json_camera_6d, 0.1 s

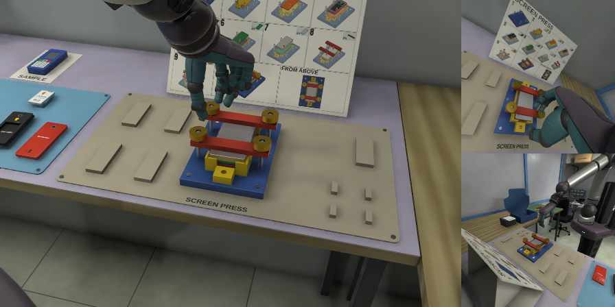R -26 -74 648, -2 79 61, 55 -50 67, 38, tips 15 21 124, 24 74 126, 6 74 125, -10 40 66, -21 39 59. Camera 503, 2 -78 -62
{"arm": {"position": [-0.026, -0.074, 0.648], "rotation": [-0.835, -0.351, 0.423, 0.549, -0.502, 0.668], "gripper": 0.038, "thumb": [0.015, 0.021, 0.124], "index": [0.024, 0.074, 0.126], "middle": [0.006, 0.074, 0.125], "ring": [-0.010, 0.040, 0.066], "little": [-0.021, 0.039, 0.059]}}

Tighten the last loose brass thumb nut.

{"arm": {"position": [-0.007, -0.067, 0.661], "rotation": [-0.939, -0.224, 0.259, 0.342, -0.575, 0.743], "gripper": 0.043, "thumb": [0.015, 0.018, 0.124], "index": [0.024, 0.076, 0.126], "middle": [0.006, 0.076, 0.125], "ring": [-0.010, 0.040, 0.066], "little": [-0.021, 0.039, 0.060]}}
